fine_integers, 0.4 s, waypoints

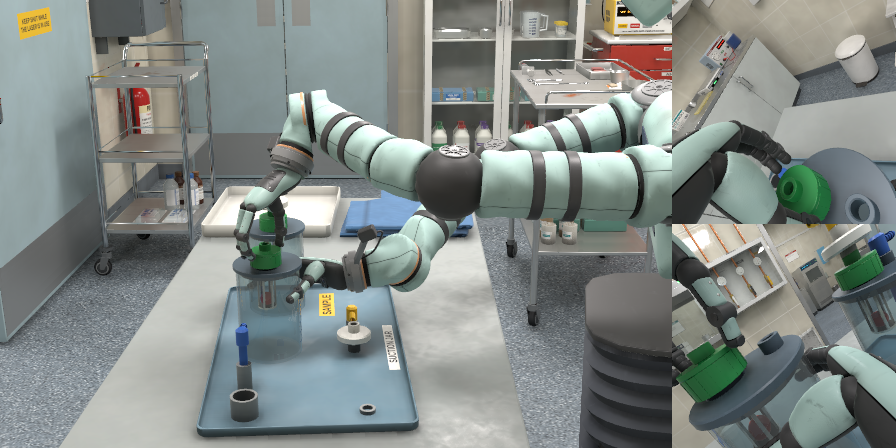R 649 213 106, 57 80 -21, 81 -58 0, 81, tips 12 -8 104, 18 96 100, 3 95 103. L 653 235 183, 0 -1 -100, -45 -89 1, 52, tips 12 -7 104, 18 -71 105, 3 -71 105. Base. Camera 223 1432 620, 25 -92 -30, -97 -25 -2
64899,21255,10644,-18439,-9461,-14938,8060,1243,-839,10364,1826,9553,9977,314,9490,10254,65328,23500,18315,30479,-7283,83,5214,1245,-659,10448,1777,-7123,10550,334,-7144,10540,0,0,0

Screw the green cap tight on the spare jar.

64878,21227,10626,-18440,-9462,-14936,7639,1172,867,10663,1800,8874,10214,262,8387,10455,65286,23436,18356,31226,-2781,41,5277,1230,-672,10449,1775,-7204,10549,340,-7110,10541,6,-73,-8
